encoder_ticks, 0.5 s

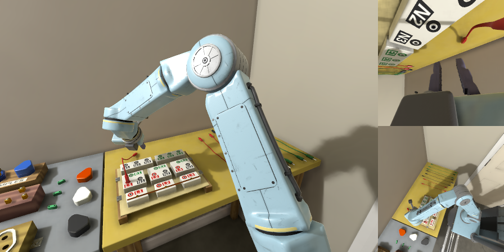R joints 4 33 40 99 -85 66 -97, 615 149 85, 50 -30 -81, 51 86 0, 27. Torso joints 349. Camera 0 198 426, 84 -35 -41, -39 -92 -4
2091,2419,2507,3179,1077,2799,941,27,349

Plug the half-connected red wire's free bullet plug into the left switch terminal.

1994,2536,2434,3076,939,2847,1029,27,350
